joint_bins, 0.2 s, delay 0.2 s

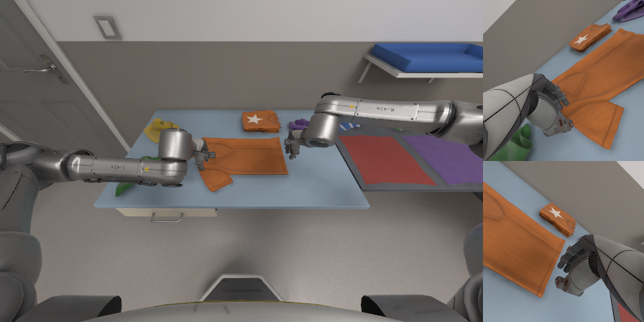R joints 73 67 -76 114 -128 65 -106, 601 -204 864, 2 1 -100, 100 0 2, 17, tips 16 35 133, 25 69 134, 6 69 135, -11 71 132. L joints 59 58 -75 137 30 -87 93, 552 150 864, 3 0 -100, -100 0 -3, 29, tips 15 -28 134, 25 -74 136, 6 -73 135, -11 -74 131. Torso joints 646. Base. Head 0 48. Camera 134 0 1343, 67 0 -75, 0 -100 0

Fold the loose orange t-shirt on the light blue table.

122 123 126 129 117 128 135 61 128 128 128 128 128 128 128 128 128 128 128 128 121 119 121 128 113 122 133 72 128 128 128 128 128 128 128 128 128 128 128 128 128 128 128 128 128 128
